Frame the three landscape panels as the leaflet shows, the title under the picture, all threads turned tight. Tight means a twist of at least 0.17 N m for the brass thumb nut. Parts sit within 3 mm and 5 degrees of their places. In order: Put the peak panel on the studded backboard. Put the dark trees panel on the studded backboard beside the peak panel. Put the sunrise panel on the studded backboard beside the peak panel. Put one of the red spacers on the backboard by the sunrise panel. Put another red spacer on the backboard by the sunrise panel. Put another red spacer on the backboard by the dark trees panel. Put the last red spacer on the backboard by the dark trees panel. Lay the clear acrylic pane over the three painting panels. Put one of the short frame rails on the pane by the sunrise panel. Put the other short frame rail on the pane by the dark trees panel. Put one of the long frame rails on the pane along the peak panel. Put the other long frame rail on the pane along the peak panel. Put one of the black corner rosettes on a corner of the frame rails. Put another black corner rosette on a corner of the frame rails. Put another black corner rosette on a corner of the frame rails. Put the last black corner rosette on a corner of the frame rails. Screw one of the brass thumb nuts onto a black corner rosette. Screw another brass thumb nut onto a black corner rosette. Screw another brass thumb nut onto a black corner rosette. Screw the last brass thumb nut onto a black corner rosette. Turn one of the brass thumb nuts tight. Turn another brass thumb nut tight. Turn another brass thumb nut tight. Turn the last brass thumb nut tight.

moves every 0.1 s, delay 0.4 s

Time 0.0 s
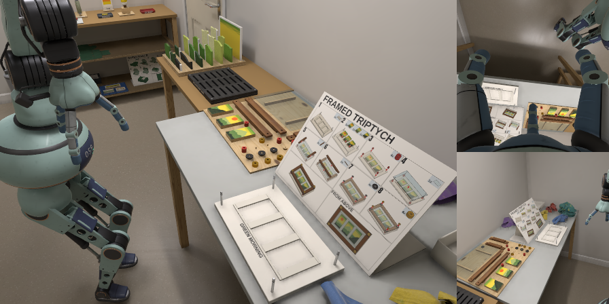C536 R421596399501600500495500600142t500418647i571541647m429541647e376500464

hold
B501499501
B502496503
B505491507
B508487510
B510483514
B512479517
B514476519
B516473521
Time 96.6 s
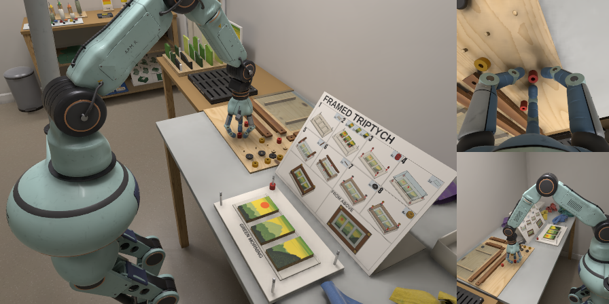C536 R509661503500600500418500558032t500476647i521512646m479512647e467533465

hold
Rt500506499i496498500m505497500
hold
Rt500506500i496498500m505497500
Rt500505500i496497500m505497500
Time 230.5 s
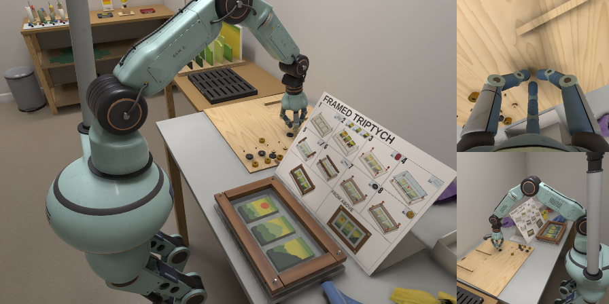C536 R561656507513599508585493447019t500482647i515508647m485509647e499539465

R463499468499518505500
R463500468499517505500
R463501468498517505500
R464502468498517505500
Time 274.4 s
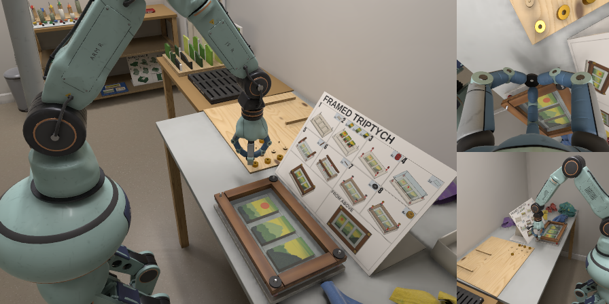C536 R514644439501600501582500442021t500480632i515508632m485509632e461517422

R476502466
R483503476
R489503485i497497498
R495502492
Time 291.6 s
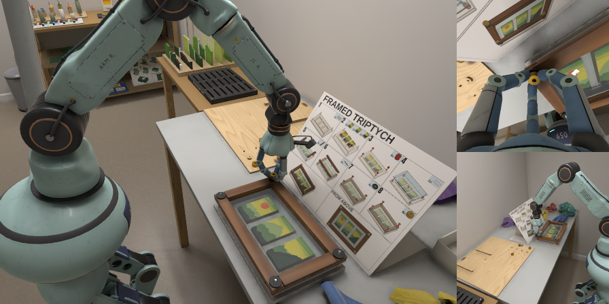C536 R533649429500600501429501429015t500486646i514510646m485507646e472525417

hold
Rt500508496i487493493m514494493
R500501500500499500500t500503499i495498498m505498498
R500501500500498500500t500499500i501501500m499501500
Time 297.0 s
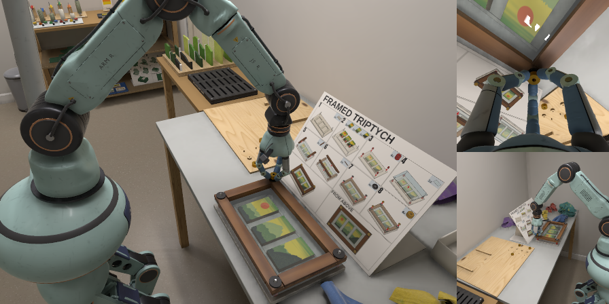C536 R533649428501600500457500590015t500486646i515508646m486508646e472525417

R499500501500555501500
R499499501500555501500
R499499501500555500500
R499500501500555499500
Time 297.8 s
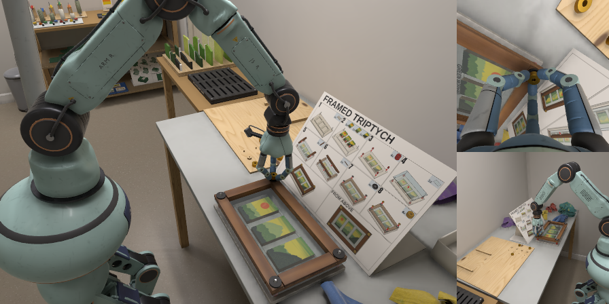C536 R532649428501600500594499534015t500486646i515508646m486507646e472525417

R501499502500555500500m516492492
R501499501500554500500
R501500501500554500500
R501500501500555500500
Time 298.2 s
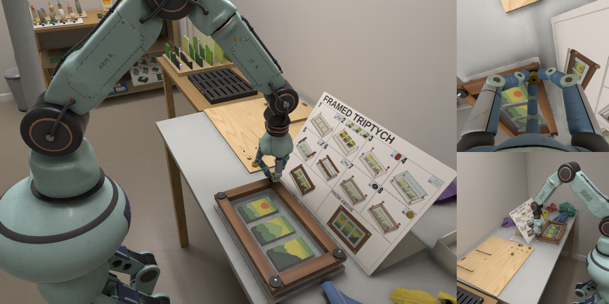C536 R532649429501600501588500452015t500486646i515508646m486507646e472525417

R502499500500555500500
R502500500500555500500
R501500500500556499500
R501499500500555499500
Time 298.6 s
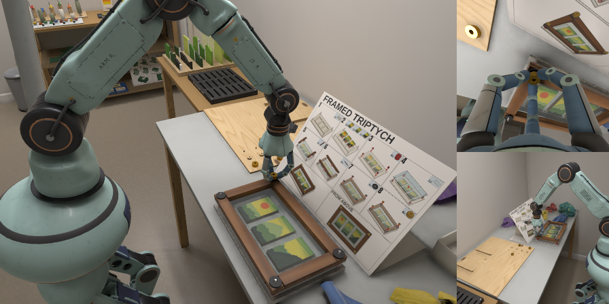C536 R532649429500600500525500403015t500486646i515508646m486508646e472525418

R501500499500554500500
R501500499500551500500
R501499499500532500500
hold
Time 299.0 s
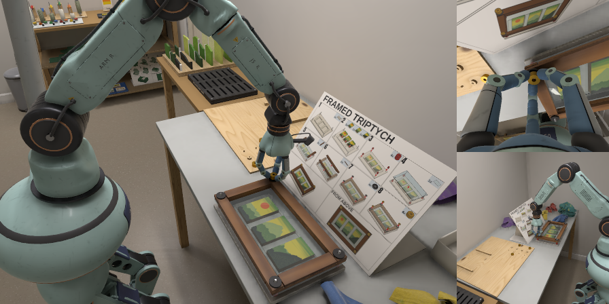C536 R532649429500600500445500417015t500486646i515508646m486508647e472525418

hold
hold
Rt500506497i491496496m508495496
R500500500500498499500t500501500i499500500m501500500
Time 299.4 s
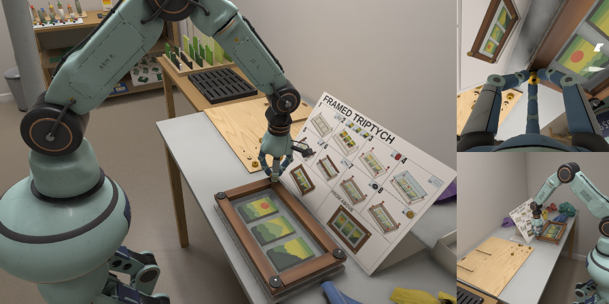C536 R533649429500600500407500462015t500486646i515508646m486508647e472526417

Rt500498500i502501500m498501500
R500500500500495500500t500496500i503502500m497502500
R500500500500477500500t500496499i503502499m497502499
R500500500500458500500t500497500
R499500500500449500500i501500500m498501500
R499500501500446500500t500498500
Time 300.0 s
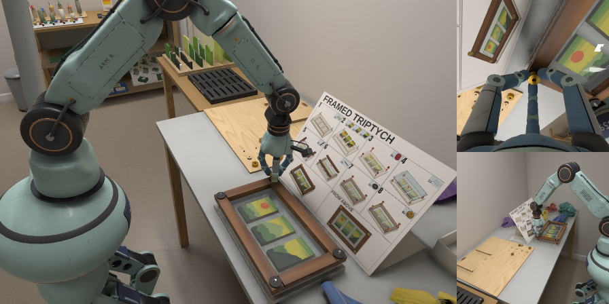C536 R533649429501600501408501461019t500485646i516509647m485509647e472525417

R499500501500445500500t500498500i500500501
R499500500500445500500t500498501
R499500500500445500500i500501500
R499500500500446500500
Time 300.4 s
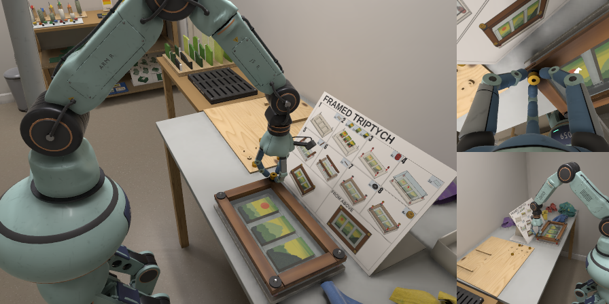C536 R533649429501600501441501419025t500481646i519511646m482510646e472525417

R499500500500445500500
R500500499500445500500
R500500499500445500500
R500500499500445500500
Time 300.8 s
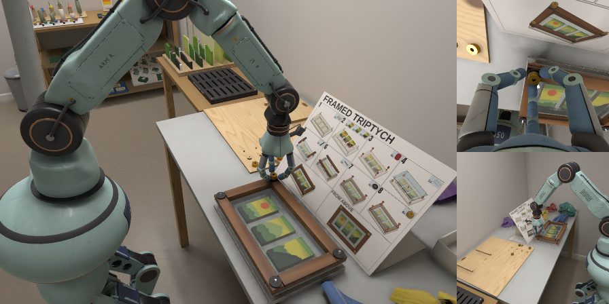C536 R532649429500600501520501402027t500479647i519511647m481510647e472525417

R500500499500445500500
R500500499500445500500
R500500499500445500500
R500500499500445500500
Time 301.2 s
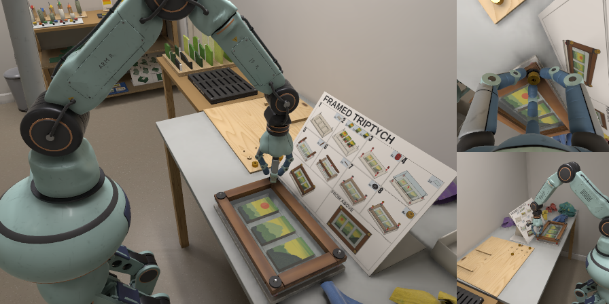C536 R532649429500600501586500449028t500478647i519511647m481510647e472525417

R500500499500445500500
R501500499500445499500
R501500500500446499500
R500500500499445500500
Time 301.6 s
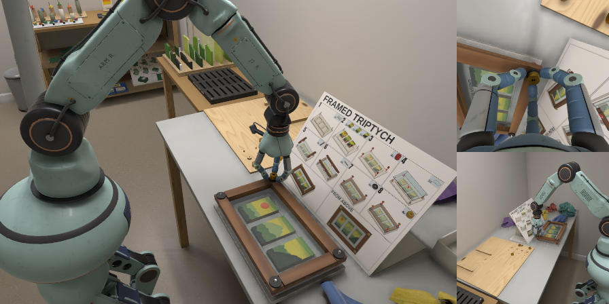C536 R532649428500600501596500529028t500478647i519511647m481510647e472525417

R501500500499446500500
R501500500500446500500
R501500500500445500500
R501500500500445500500
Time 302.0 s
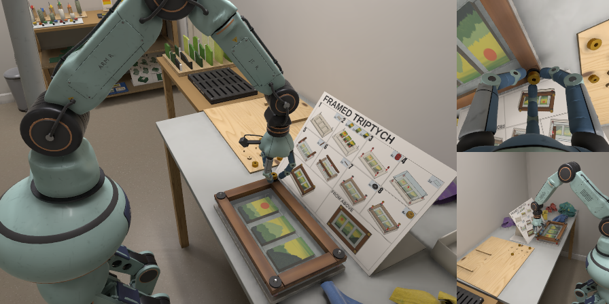C536 R532649428501600501542499591028t500478647i519511647m481510647e472525417

R501500501500445500500
R501500501500445500500
R500500501500445500500
R500500501500449499500
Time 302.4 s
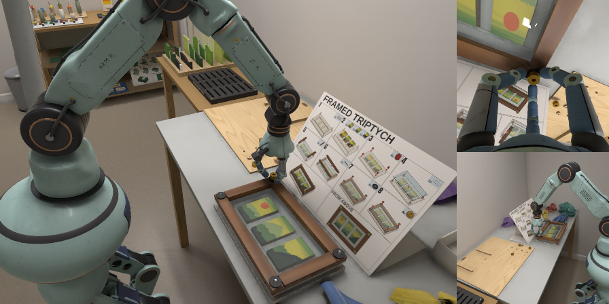C536 R532649428500600501462500592028t500478647i519511647m481510647e472525417

R500500500500469499500
R500500500500490500500
hold
R500500500500500500500
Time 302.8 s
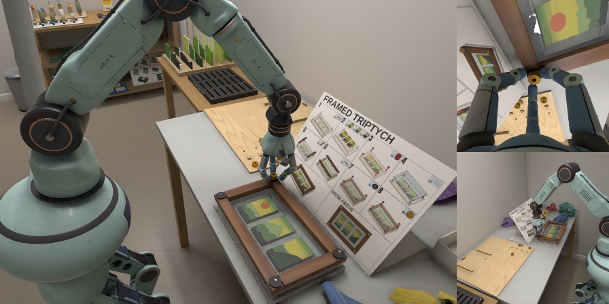C536 R533649428500600501406500533028t500478647i519511647m481510647e473526417

Rt500505500i496497500m504498500
R500500500500501500500
R500500500500502500500t500506500i495497500m505498500
Rt500506500i499500500m505498500
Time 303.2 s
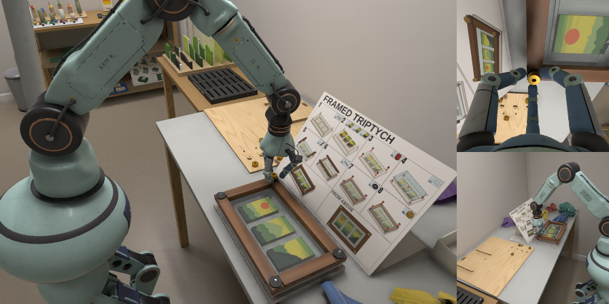C536 R533649429500600501400500506028t500478647i519511647m481510647e472526417

Rt500505500m500500499
Rt500503499i495497498m504497498
R500500500500504500500t500506496i488493494m510494494
R500500500500522500500t500510494i484491491m516491492
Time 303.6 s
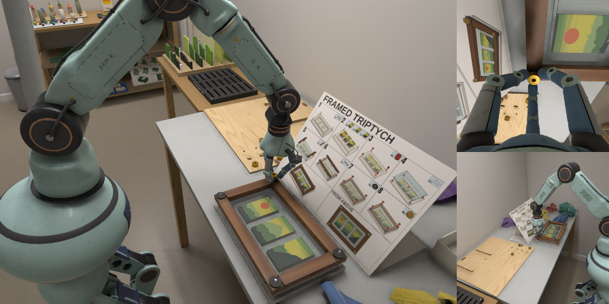C536 R533649429500600501400500508019t500484647i516509647m484509647e472525417

R500500499500542500500t500511494i483491491m516491491
R500500499500552500500i483492491
R499499499500554500500t500512494i482492491m517490491
R499499500500554500500
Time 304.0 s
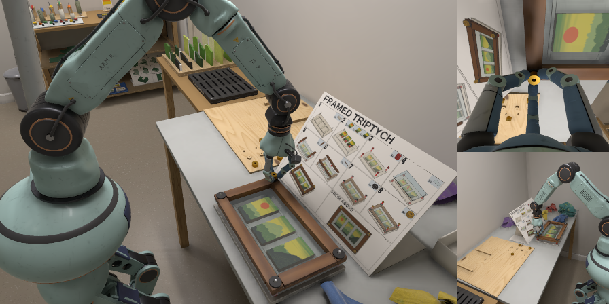C536 R533649428501600501401500515017t500486647i516508647m485509647e472525417

R499500500500555500500
R499500500500555500500m517490490
R499500500500554500500
R499500500501554500500
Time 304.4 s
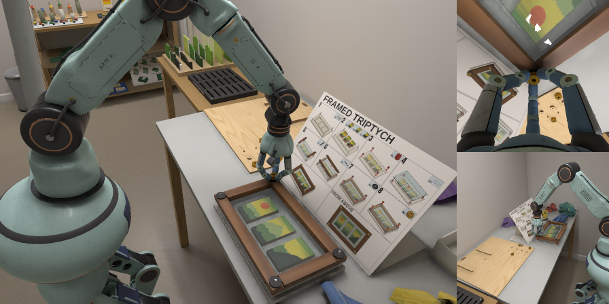C536 R533649428501600500440500580016t500486646i515507646m486509647e472525417

R499500500501555500500
R499500501500554501500i482493491
R500500501500555501500
R500500501500555500500
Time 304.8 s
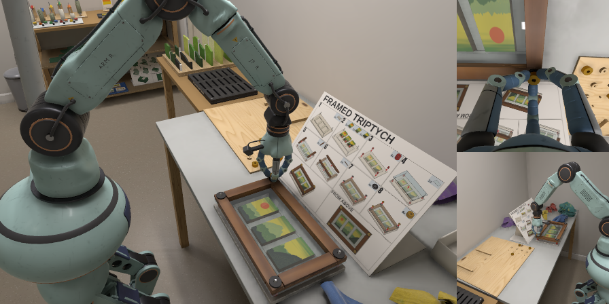C536 R532650428501600500519500598016t500486646i515507646m486509647e472525417

R500500501500555500500
R500500501500555500500
R500500501500555500500
R500499501501555500500
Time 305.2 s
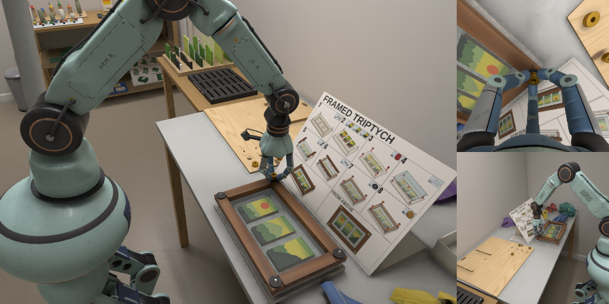C536 R532650428500600500585500553015t500486646i515508647m485508647e472525417

R500500501501555500500
R501500501500554500500
R501500501500555500500
R501500500500555500500
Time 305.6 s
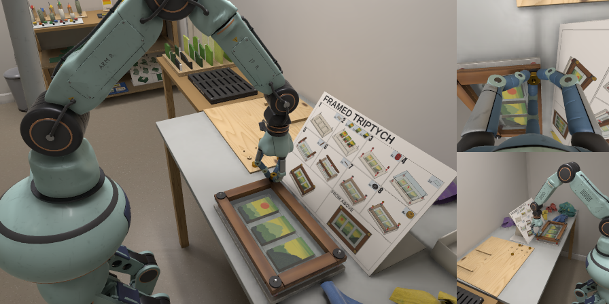C536 R532650429500600500596500472015t500487646i514508647m485508647e472525418

R501499500500556500500
R501500500500555500500
R501500500500554500500
R501500500500555500500
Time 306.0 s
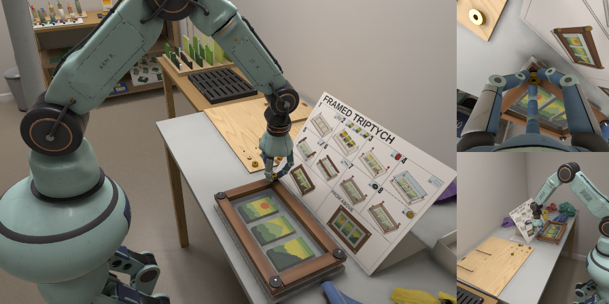C536 R532650429500600501544500410016t500487646i514508647m485508647e472525418

R501500500500555500500i482494491m517490490
R500500500500555500500
R500500499500551500500
R500499500500531500500
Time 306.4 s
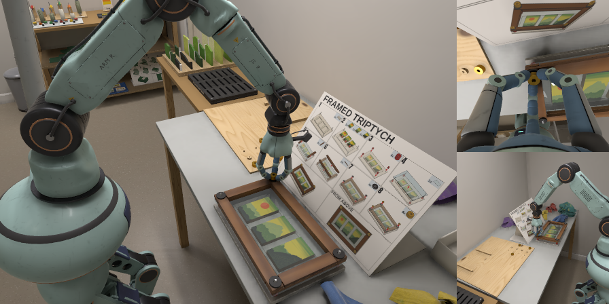C536 R533650429500600501464501407016t500487646i514508647m485508647e472526418

R500499500500512500500
hold
hold
hold
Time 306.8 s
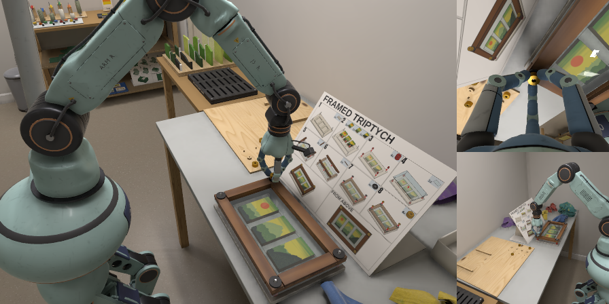C536 R533650429500600501409501458016t500487646i514509647m485508647e473526417

hold
hold
R500499501
Ri483492491m518491490
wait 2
R500499501500499500500t500506497i491496496m509495496
R500499501500498500500t500499500i499500500m500499500
Rt500498500i502501500m498501500
R500499501500496500500t500496500i503502500m497502500
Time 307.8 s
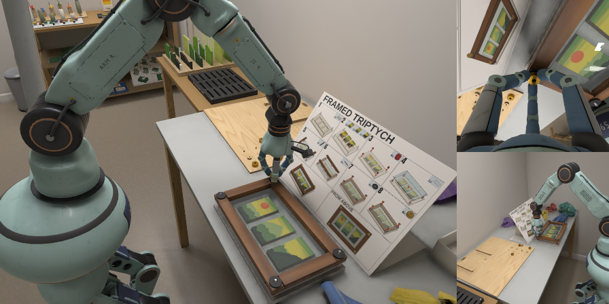C536 R533650429500600501407500462016t500487646i514509647m485508647e473526417

R499500501500477500500t500493500i504502499m496503499
R499500500500458500500i504502499m497502500
R499500500500449500500i502500499m499501500
R500500500500445500500
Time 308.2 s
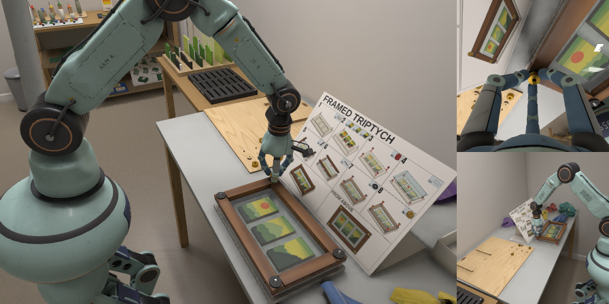C536 R533649429500600501408500460020t500485646i516510648m483509647e473526417

R499500500500445500500i499499500
R499500500500446500500
R499500500500445500500
R499500500500444500500
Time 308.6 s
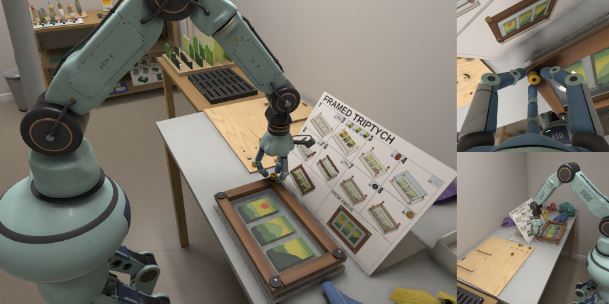C536 R532649429500600500450500413029t500478647i520512646m480511647e472526418

R499500500500445500500
R500500500500445500500
R500500499500446500500
R500500499500444500500
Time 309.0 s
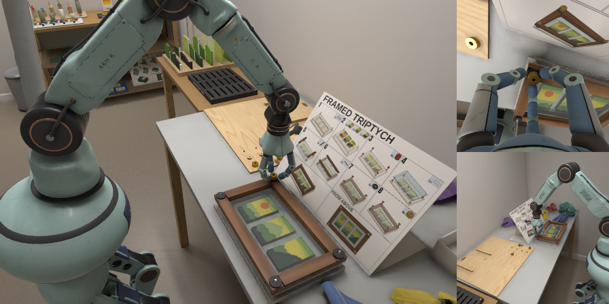C536 R532649429500600500530500404028t500478647i519511646m481511647e472525418

R500500499500445500500
R500500499500446500500
R500500499500445500500
R500500499500445500500
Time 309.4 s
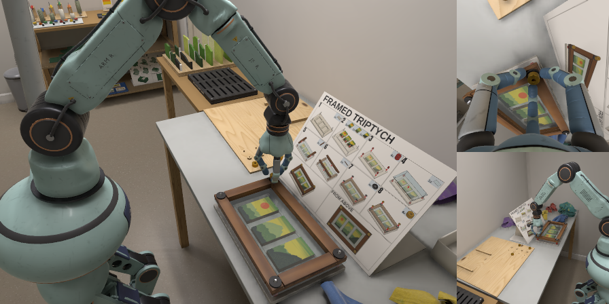C536 R532649429501600500591500458028t500478647i519511646m481511647e472525418

R500500499500446500500
R500500499500445500500
R501500500500446500500
R501500500499446500500
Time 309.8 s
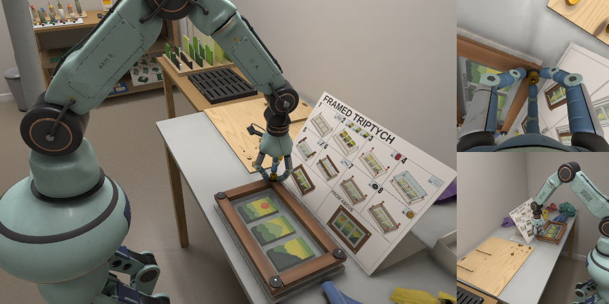C536 R532649428501600501592499539028t500478647i519511646m481511647e472525417

R501500500499445500500
R501500500500445500500
R501500500500445500500
R501500500500445500500
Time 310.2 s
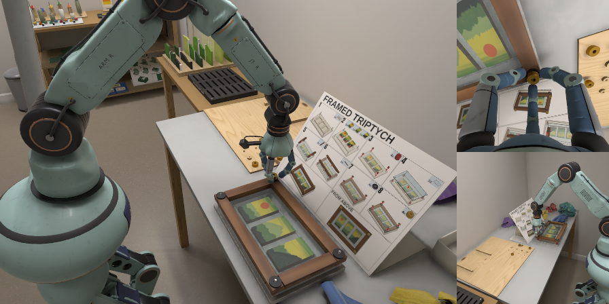C536 R532649428500600501533499594028t500478647i519511646m481511647e472525417

R501500501500445500500
R501500501500445500500
R500500501500445500500
R500500500500449499500
